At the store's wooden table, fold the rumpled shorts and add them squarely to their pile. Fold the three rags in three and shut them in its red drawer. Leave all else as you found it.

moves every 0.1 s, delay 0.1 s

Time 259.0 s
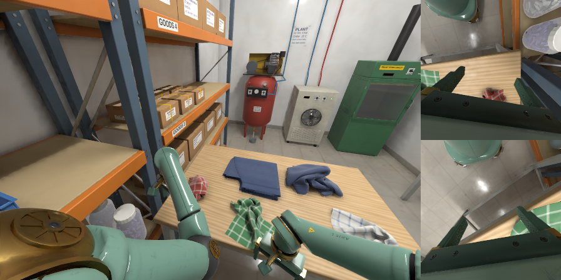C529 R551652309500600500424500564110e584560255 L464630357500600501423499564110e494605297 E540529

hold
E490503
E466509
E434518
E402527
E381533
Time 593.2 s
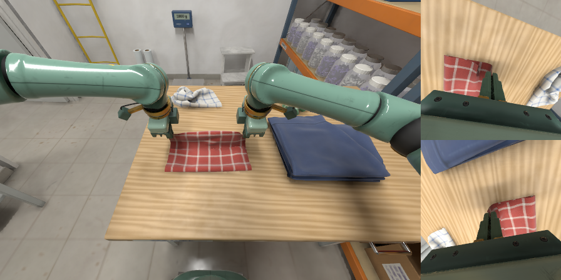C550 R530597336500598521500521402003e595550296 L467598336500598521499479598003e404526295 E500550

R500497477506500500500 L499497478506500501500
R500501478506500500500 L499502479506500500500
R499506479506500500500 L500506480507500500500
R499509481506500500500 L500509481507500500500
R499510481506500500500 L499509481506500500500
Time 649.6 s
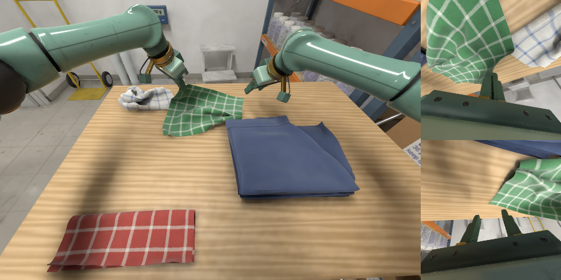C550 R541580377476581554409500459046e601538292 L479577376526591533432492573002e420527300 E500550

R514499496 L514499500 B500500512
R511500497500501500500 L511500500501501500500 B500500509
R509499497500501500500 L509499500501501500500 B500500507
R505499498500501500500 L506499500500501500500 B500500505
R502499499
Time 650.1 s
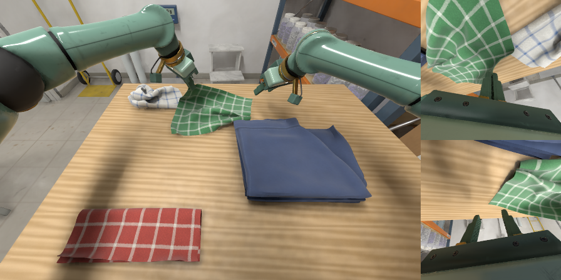C550 R548580375478581554408500462046e605538289 L485576376527590533434493575002e425528301 E500550

hold
hold
hold
R494509508496495498500
R489519517491491495500
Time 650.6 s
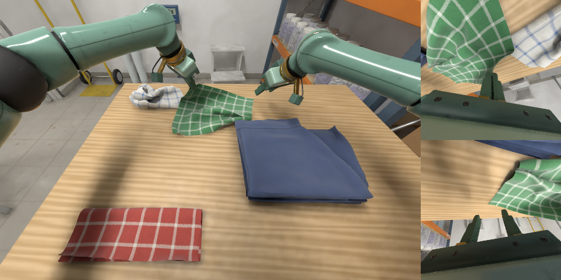C550 R548580375478581554407500463046e606538289 L486576376527591532435493575002e426528302 E500550

R486523520490489495500 L500500500
R486522518491490495500
R491518511495494497500
R495515505
R499515503
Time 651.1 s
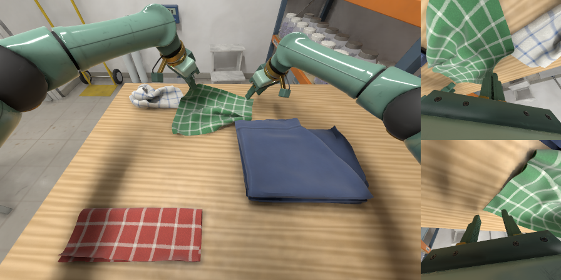C550 R542592384477590537415500447046e586543299 L486576376527591532435493575002e426528301 E500550

R499513503
R499507502
R499502500500500500500
hold
R500501499500500500493
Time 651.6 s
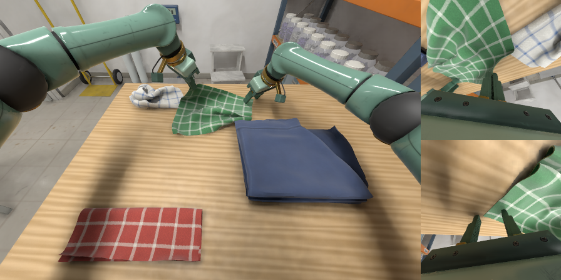C550 R542596386477590538415500448046e584545299 L486576376527591532435493575002e426528302 E500550

hold
hold
hold
R500501500500500499492
hold
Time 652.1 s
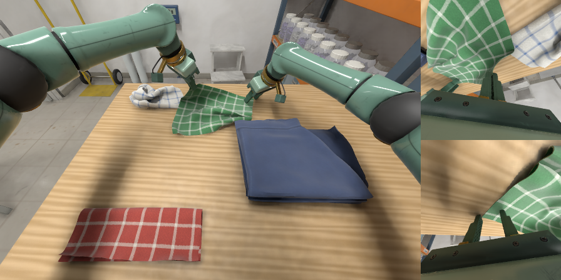C550 R542596386477590538415500447031e584545299 L486576376527591532435493575002e426528302 E500550

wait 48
R500501499500500500491
hold
hold
R501501500
R501501500500500500492
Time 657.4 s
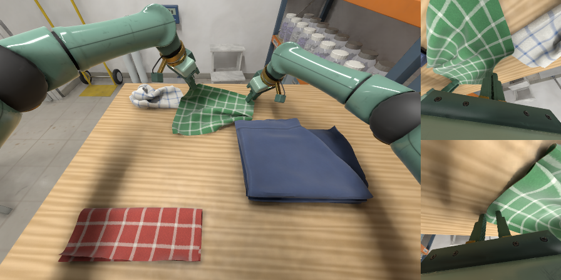C550 R541596386477590538415500447022e584545299 L486576376527591532435493575002e426528302 E500550

hold
R500501499500501500497
hold
hold
hold
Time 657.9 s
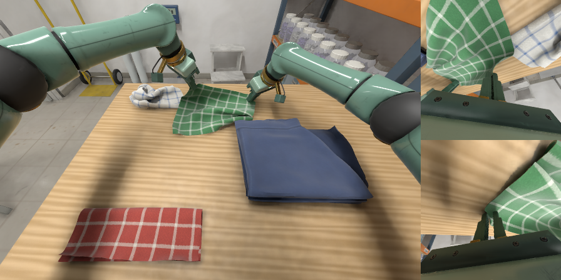C550 R541596386477590538415500448011e584545299 L486576376527591532435493575002e426528302 E500550

R501501499500500500497
hold
hold
R500501500
R500501500499500499495
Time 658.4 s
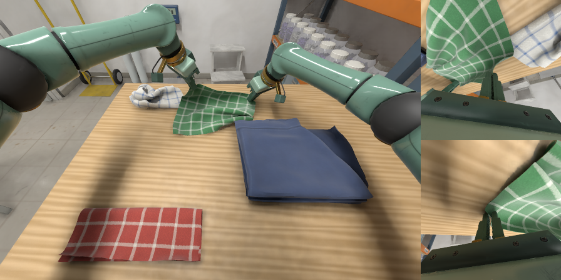C550 R542596386477590538415500448007e585545299 L486576376527591532435493575002e426528302 E500550

hold
R501501499500500500500
R501501499
hold
hold
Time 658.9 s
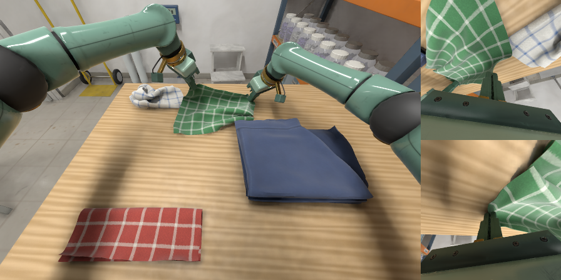C550 R542596386477590538415500448002e584545299 L486576376527591532435493575002e426528302 E500550

hold
hold
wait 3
R500485496501499498500 L497492499501499501500
R499470492501499497500 L494484498503498501500
R499462489501498497500 L493480496503498501500
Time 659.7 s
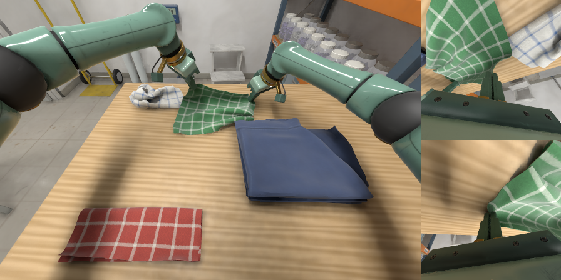C550 R541592384478590538415502447002e586541298 L485574376526590534434492575002e424526301 E500550

R499462489501498497500 L493482496503498502500
R499463491501498497500e507477496 L493482498503498502500
R499463491502498496500 L493482498503498502500
R497460488504497493500 L493476496504498505500
R496459486506495490500 L494472494505498508500
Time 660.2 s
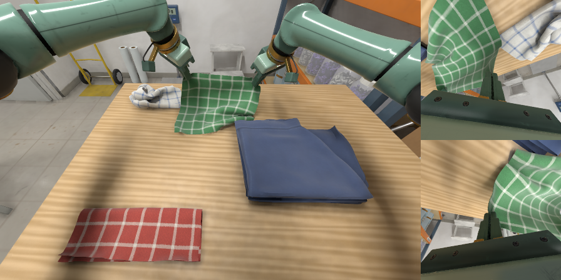C550 R541574380482590540417508445002e590532297 L481565375523589539432486572002e421521299 E500550

R497458486506493488500 L495469493506497510500
R497459486506493487500 L495469494507497510500
R496458487507494487500 L494469494507497510500
R496458487507495488500e498486497 L494469493506497510500e506475492
R496460487505496492500e496475494 L494466491504498507500e503476489
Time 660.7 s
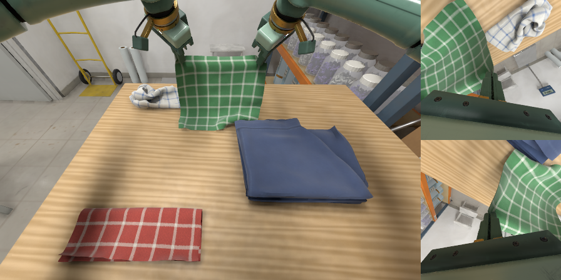C550 R539551373496586550428532438002e591519295 L478549372506586551432466566002e421509296 E500550

R496462488 L494463490
R495460488501500499500 L493461488501500500500
R494462488501500500500 L493462488502500500500
R495462489502500500500 L494462489
R496465489 L495465489501500500500
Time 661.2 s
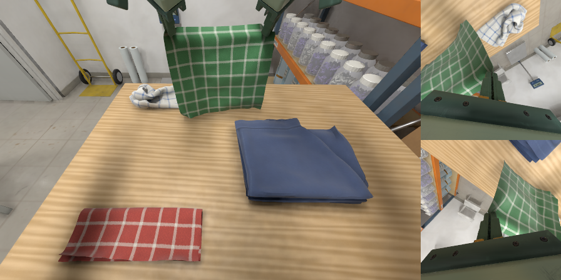C550 R536527366500584555433540438002e588504291 L474527366500583555434459563002e421496289 E500550

R497478492 L496478492
hold
hold
hold
L500498499
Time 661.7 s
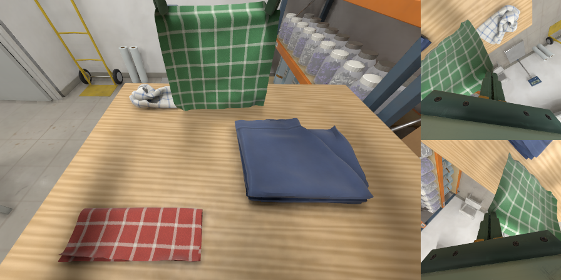C550 R534520363500583555433541438002e586501290 L473520364501583555433459562002e420494288 E500550

hold
hold
R501498499 L500499499501500501500
R501491498501500500500e499495498 L500492498e500499500
R500481497e497490497 L499482497e501497501
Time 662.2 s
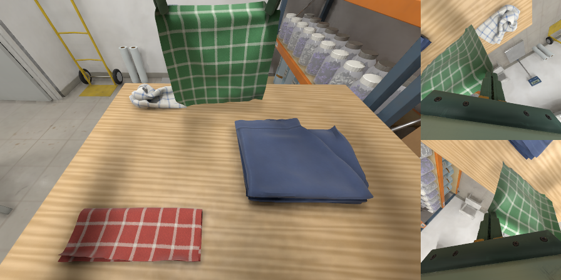C550 R535519363500583556433541438002e586501289 L473519364500583556434458562002e420494288 E500550

R500475496e494485496 L499476497e504493501
R500474498e493483496 L499475498501499500500e506491500
R500478500e492485497 L499478500e506491500
R500485502e494488498 L499485502e506493501
R501493502e496494500 L500493502499500501500e505499502
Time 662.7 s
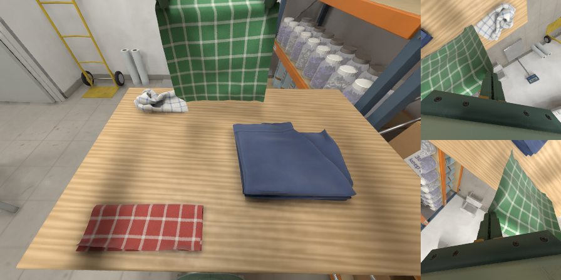C550 R535518369500583556433541439002e582503294 L473518369501583556433458562002e423501294 E500550

R501499501e498501502 L500499502e503503502
Le501503501
R500500500 L499500500
hold
hold
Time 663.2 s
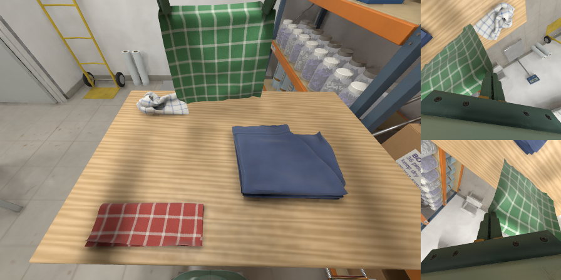C550 R535521371500583556433541439002e582507296 L473521372500583555434459562002e424505296 E500550

hold
hold
hold
B499502500
B497510500
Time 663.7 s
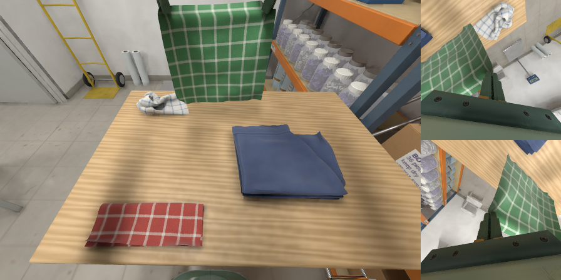C550 R535521371500583556433541439002e582507296 L473521372500583556434459562002e424505296 E500550

B494521500
B492531500
B490539500
B487545499
B486548499
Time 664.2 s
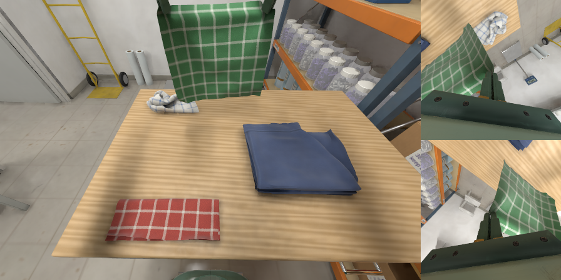C550 R535521371500583556433541439002e582507296 L473521372500583556434458562002e424505296 E500550

B487548499
B488544500
B490537500
B492528500
B495518500
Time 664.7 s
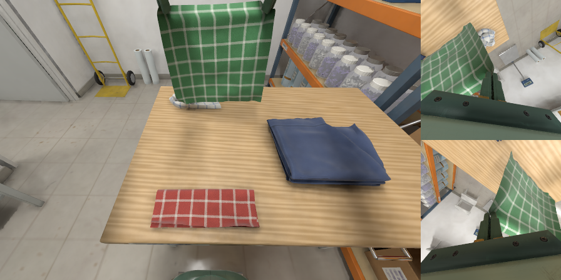C550 R535521371500583556433542439002e581507296 L473521372501583556434459562002e424505296 E500550

hold
hold
hold
hold
hold
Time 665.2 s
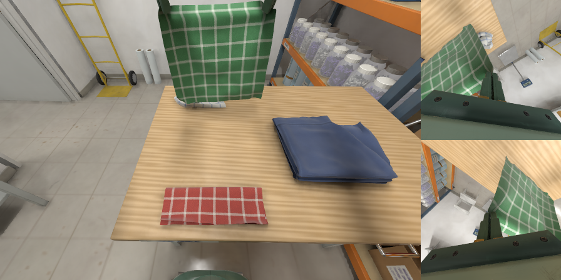C550 R535521371500583556433541439002e582507296 L473521371500583556434458562002e424505296 E500550

hold
hold
hold
hold
R500499499
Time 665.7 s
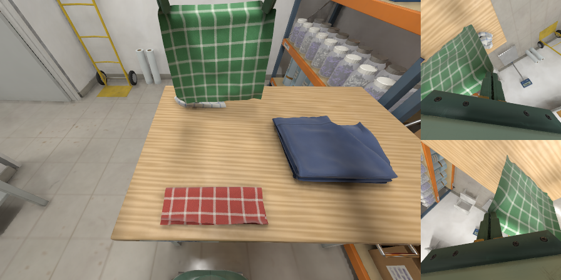C550 R535521371500583556433541439002e582507296 L473521372500583556434459562002e424505296 E500550

L500499499
hold
hold
hold
hold
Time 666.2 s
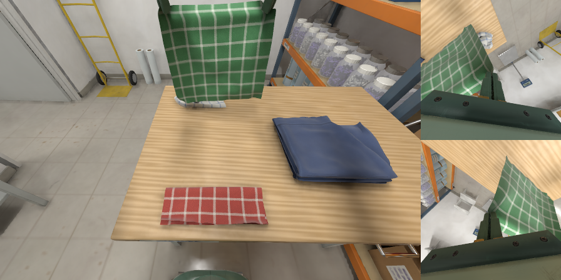C550 R535521371500583556433541439002e582507296 L473521371500583556434459562002e424505296 E500550

hold
hold
hold
hold
hold
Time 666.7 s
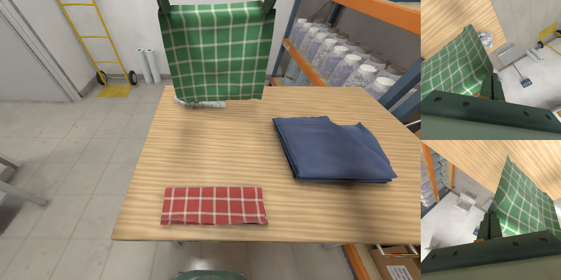C550 R535521371500583556433541439002e582507296 L473521371500583556434458562002e424505296 E500550

hold
hold
hold
hold
hold
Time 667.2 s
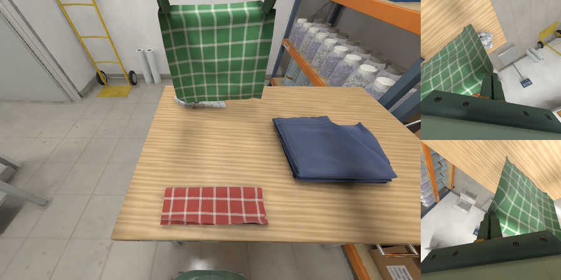C550 R535521371500583556433541439002e582507296 L473521371500583556434458562002e424505296 E500550

hold
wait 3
R500516500499500500500 L499517500
R499534500 L499534500499500500500
R499542501499500500500 L498541502498500500500
R500540501498500500500 L498540501
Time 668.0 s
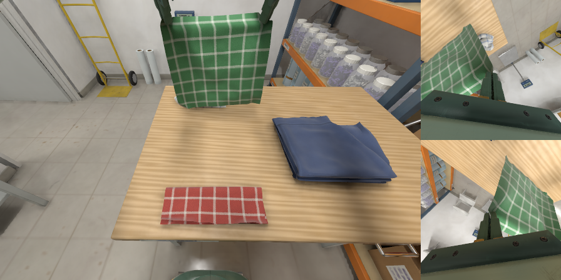C550 R534530371500583555433541438002e585513297 L473530372501584555434459563002e421511298 E500550

R500539500498500499500 L498539500499499500500
R500538498498500499500 L498539497498499500500
R500534486 L499535486
R500529472499500500500 L499529473499500501500
R500526464498500500500 L499526465498500501500
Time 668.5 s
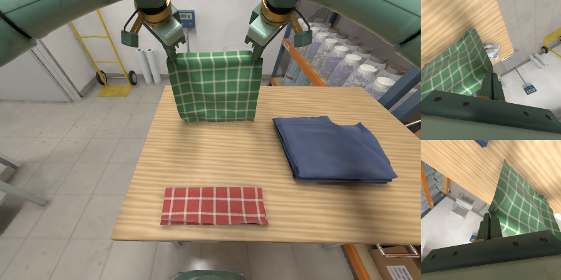C550 R534550369500585553433539437002e589522297 L473550370500585553433461563002e415519299 E500550

R500526463 L499526464
R500528465497500500500 L499527465498500500500
R500527466 L499527466497500500500
R500523467497500499500 L499524467497500501500
R500521468496500499500 L499520468496500501500
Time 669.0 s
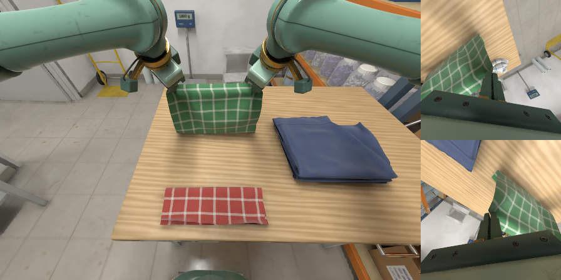C550 R534565351499586551433537436002e600527294 L472565351501586551433463565002e405524296 E500550

R500519469496500500500 L499519469496499501500
R500519470496501500500 L500520470496499500500
R500519469496501499500 L500519470496500500500
R500519469496500499500 L499519469496500501500
R501519470496500500500 L499519469496500501500
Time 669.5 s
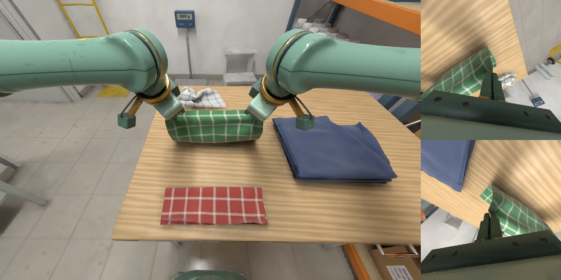C550 R533576334500589545432534434002e603529292 L472576335500589545433467567002e401526294 E500550

R501519469495500500500 L500519469496500500500
R500517467493500500500 L500517467493500500500
R500515465490500499500 L499515465490500501500
R500514463489499499500 L500514463489500501500
R500514463489499500500 L500514462489500500500
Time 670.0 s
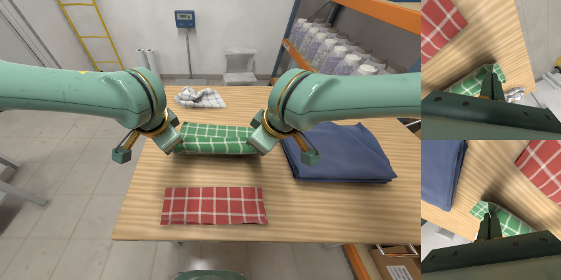C550 R533586317500594535432526431002e605531291 L472586317500594535434474570002e400527294 E500550

R500514463489500500500 L500514462489500500500
R500513465489500500500 L500513466489500500500
R500508478493500500500 L500508479
L500503492497500500500
R500500499
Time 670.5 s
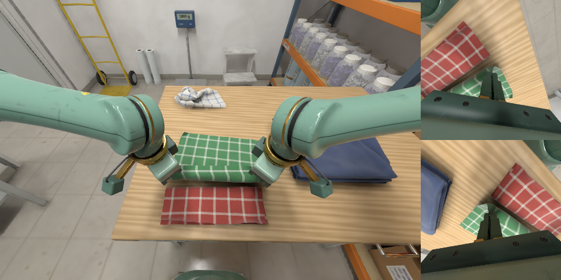C550 R533593299500598518433513427002e605532291 L472593299500598518434487574002e400529294 E500550

hold
hold
R502500505497502500500 L501500509498502500500
R503501510495504500500 L503501518495504500500
R503502512494505500500 L503502522494504501500
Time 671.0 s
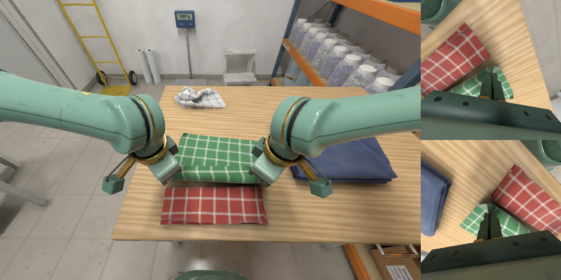C550 R534593301500599515431511428002e606532291 L472593302501599515435489575002e401530294 E500550

R503503512494504500500 L503503522495504501500
R503506511495504500500 L503506520495504500500
R502510511495504501500 L502510519495504500500
R501511512495503501500 L501512519495504500500
R502512512495503500500 L502512518495503500500
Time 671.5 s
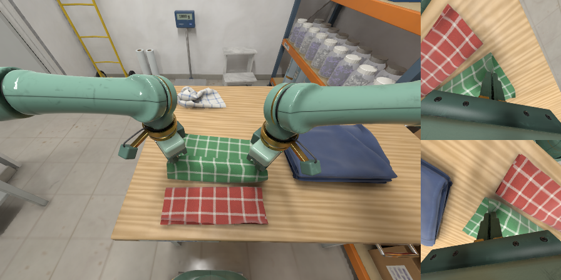C550 R535597307500600504426503433002e605536291 L474597314500600504441497581002e404535296 E500550

R502512510495502500500 L502512514495502501500
R502513509494501501500 L502513511495501501500
R502513509494500501500 L502513509495500501500
R502513509495500501500 L502513508495500501500
R502513507495500501500 L501514506494500501500
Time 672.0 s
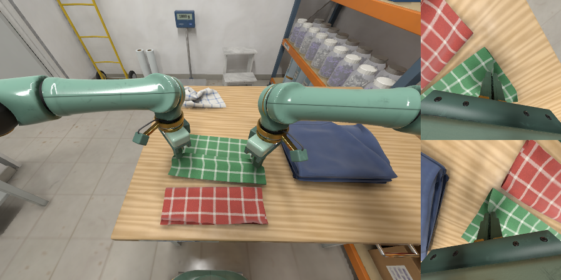C550 R536604313499600494424495435002e604540292 L475603320499600494443504582002e408539299 E500550

R502512504494500501500 L501513504494500501500
R501507502 L500508502
R500502500
hold
hold
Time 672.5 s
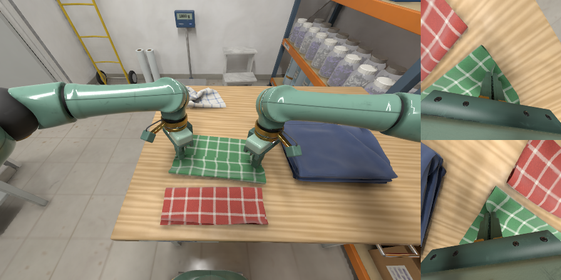C550 R536609315498599487424490436002e603543292 L476609323498599487443510582002e412543300 E500550

hold
R501500500500500500514 L500500500500500499515
R501499500501500499500 L499499501501500499514
R501499500502500499500 L499499501502500500500
R502499501503500500500 L499499501503500500500
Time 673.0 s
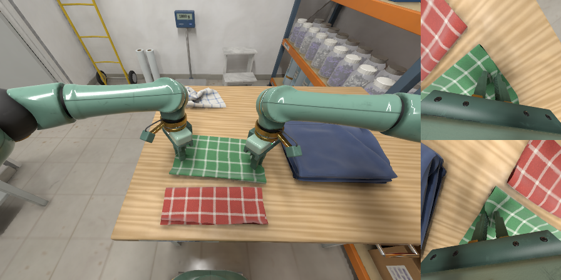C550 R537609315498599487424490436016e603543292 L475609323499599487443510582016e411543300 E500550

R506500504503500500500 L496500505503500500500
R510501507503500499504 L492501509503500500504
R511501508504500499500 L491501510503500500500
R511498509504500500516 L491498512504500499516
R510486516505500500500 L494486518505500499500
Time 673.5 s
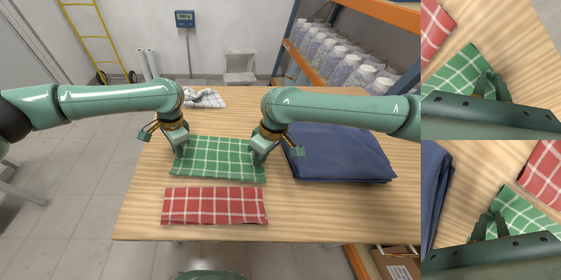C550 R540609318499600493424495435020e605543290 L472609327499600493443505582020e409543299 E500550

R509475523506500499505 L498475524506500499505
R504479528504501499500 L504479528504498500500
R499489531501503500505 L508490530502497500505
R498495533500504500500 L511495532501497500500
R498496531 L510496529500497500500
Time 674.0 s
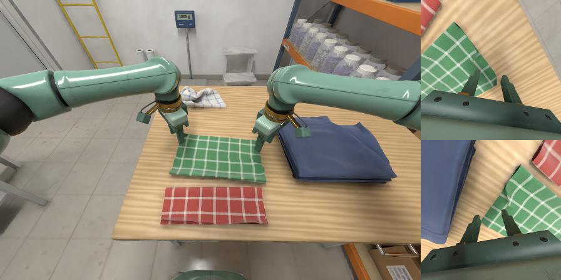C550 R544601331500600500423500437046e604539292 L473601340500600500441500581046e413540300 E500550

R498497518501502500500 L507497517
L503498505501499500500
R500499500 L500499499
hold
R500501500 L501502499500500500503
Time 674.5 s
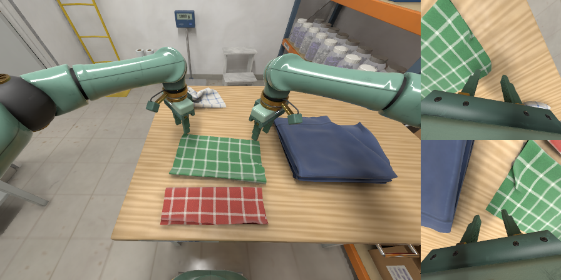C550 R543600340500600500421500439046e600539295 L476600348500600500439500579046e420540303 E500550

R498512500 L503512500
R497523501 L504523500
R499527501 L503527500
R499523500500500500493 L501523500500500500490
R498513498 L500513499
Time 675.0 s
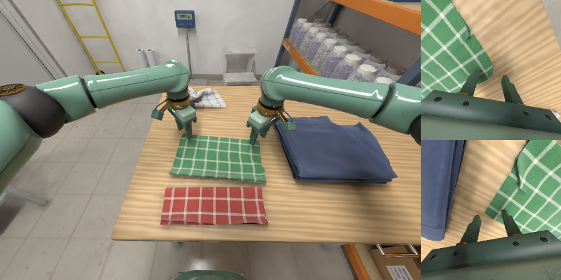C550 R542608340500600500421500439046e598544295 L477608348500600500439500579049e422545302 E500550

R498504497500500500492 L500504498501500500484
R498500497
R498500497500500500492 L500501499500500500491
R497500497
R497500498500500500490 L500501499500500500492
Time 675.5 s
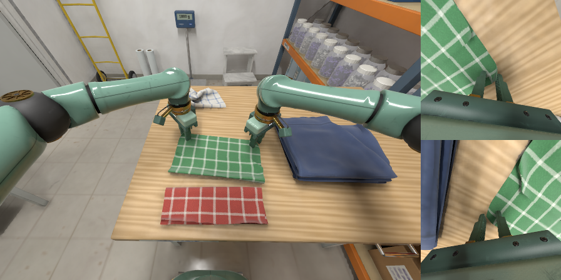C550 R541612339500600500421500439023e598546295 L477611348500600500439500579022e422547303 E500550

R497500498
R498500498500500500496 L500501499500500501495
R498500498
R499501498500500499495 L500501499500500500495
R499500498 L500501499500500500500
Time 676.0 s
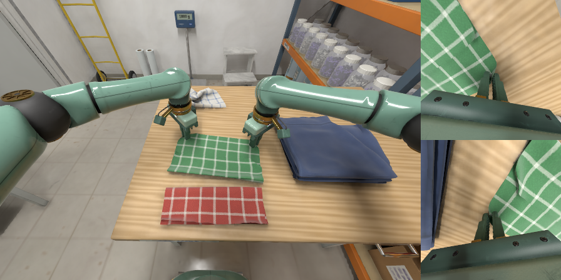C550 R540612338500600500421500439002e597546295 L478611348500600500439500579002e422547303 E500550

R499500499 L499502499
hold
hold
hold
R500493496500494500500 L499494496500507500500
R499486493500488500500 L499487493500514500500
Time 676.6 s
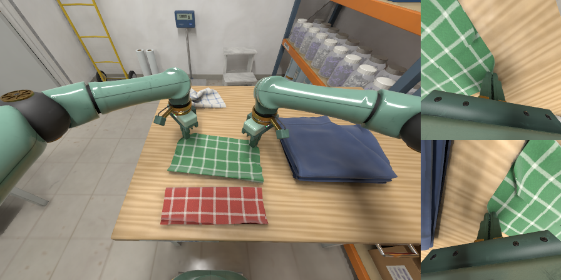C550 R539611338500600500421500438002e597545295 L478611348500600500440500580002e421546302 E500550

R499482493500487500500 L499482492500516500500
R499483492500487500500 L499483492500517500500
R499485491500486500500 L499485491500517501500
R499487489500484500500 L498487488500517501500
R499488487500483500500 L498488487500517500500
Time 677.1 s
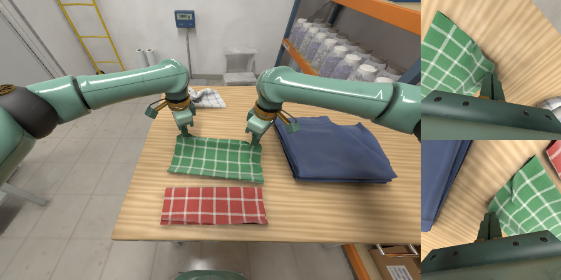C550 R538603333500600500440500420002e600542294 L477603343500600500468500595002e417543301 E500550

R498489487500483500500 L498488487500517500500
R498489487500484499500 L497488488500516500500
R499489487500484499500 L497489488499516500500
R499492487500483500500 L497493487499517501500
R498496486499483500500 L498496486500517501500
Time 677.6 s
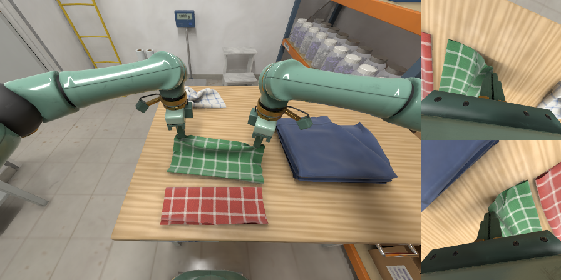C550 R538597327500600501465501406002e602540293 L476597337501600500496500600002e413541300 E500550

R498498485499483499500 L498498485500517500500
R498498486500484499500e502506498 L497498486500516500500
R498498486500484500500e503506498 L497498486500516500500
R498499486500483500500 L498499486500516500500
R498502487500484500500 L498502487500516500500
